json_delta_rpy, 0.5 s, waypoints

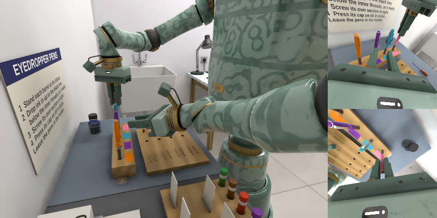R 470 -115 147, 0 0 -100, 84 -54 0, 11. L 415 22 130, 72 -62 -29, -65 -76 1, 26. Base. Camera 451 496 367, -23 -89 -39, -97 25 0

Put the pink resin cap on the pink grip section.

{"right": {"position": {"x": -0.3, "y": -0.7, "z": -10.5}, "rotation": {"roll": 0.0, "pitch": 0.0, "yaw": 9.5}, "grip": 0.00}, "left": {"position": {"x": 0.0, "y": -0.1, "z": 0.0}}}
